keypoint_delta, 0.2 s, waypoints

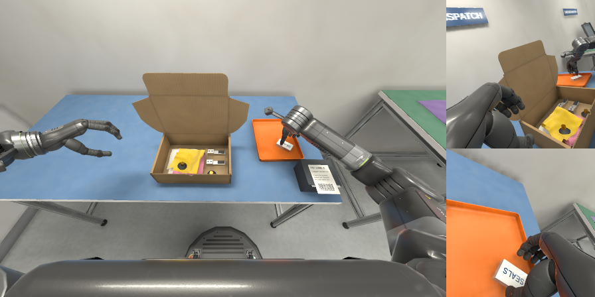R 286 522 444, 1 100 0, 61 0 79, 54, tips 15 12 125, 21 81 125, 4 82 126, -13 82 122, -28 83 110. L -341 360 280, 57 81 16, -47 48 -74, 44, tips 15 -17 124, 21 -76 125, 4 -76 125, -13 -76 122, -28 -78 110. Base. Head 0 52. Camera 1381, 0 81 59, 100 0 0

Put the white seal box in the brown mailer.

R500510501t500500500i500500500m500500500r500500500l500499500 L501500500501497503497501496t500500500r501499499l500500500 B500499500
